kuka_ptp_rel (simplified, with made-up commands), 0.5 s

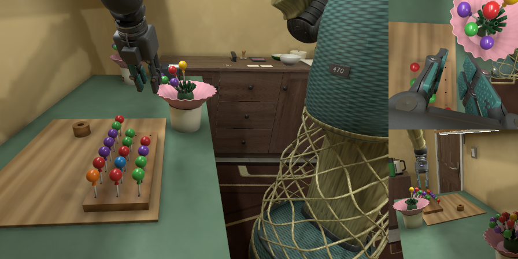R joints 135 18 31 98 -47 -81 -5, 699 -203 193, -31 -35 -89, -73 68 -1, 29. Torso joints 615. Camera 917 392 380, -46 -76 -46, -86 51 2

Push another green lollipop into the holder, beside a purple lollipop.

PTP_REL {A1 -1.55, A2 6.55, A3 2.06, A4 1.03, A5 -7.73, A6 14.24, A7 -6.95}
